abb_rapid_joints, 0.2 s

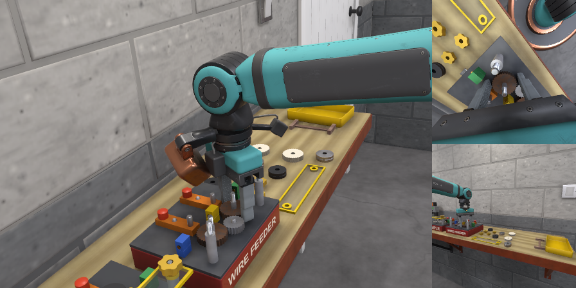R joints 5 -21 120 0 81 -61, 438 -35 948, 0 0 -100, -82 57 0, 57. Camera 177 509 1350, 43 -80 -42, -90 -43 -9
MoveAbsJ [5.2,-21.1,119.8,-0.2,81.0,-60.7], vmax, fine, tool0;
g_MoveTo 57.1;

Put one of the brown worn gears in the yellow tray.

MoveAbsJ [5.1,-21.0,119.9,-0.2,81.0,-60.5], vmax, fine, tool0;
g_MoveTo 38.0;
